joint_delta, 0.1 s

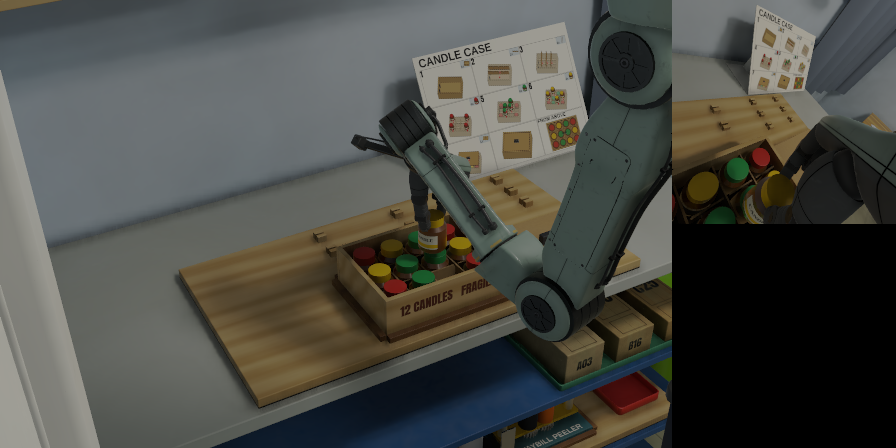R joints 0 7 119 -39 -111 60, 514 -119 1009, 2 0 -100, 20 -98 0, 20, tips 20 29 149, 20 83 150, 8 54 76, -13 51 68. Torso joints 754. Base. Camera -394 895 1860, 64 -55 -54, -68 -74 -5

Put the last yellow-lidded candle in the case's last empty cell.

R503451556506497473485t501516497i502485497m500501500r500501499 B500500500
